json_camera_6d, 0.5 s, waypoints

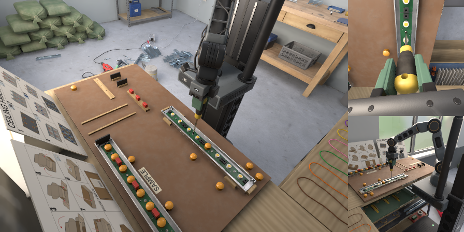R 95 -47 732, -9 70 71, 63 -51 58, 31. Base. Camera 680, 9 -70 -71
{"arm": {"position": [0.095, -0.047, 0.732], "rotation": [-0.769, -0.499, 0.400, 0.633, -0.507, 0.585], "gripper": 0.031}, "base": [0.000, 0.000, 0.000]}

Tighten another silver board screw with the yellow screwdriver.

{"arm": {"position": [0.095, -0.044, 0.736], "rotation": [-0.221, -0.707, 0.672, 0.971, -0.095, 0.220], "gripper": 0.021}, "base": [0.000, 0.000, 0.000]}
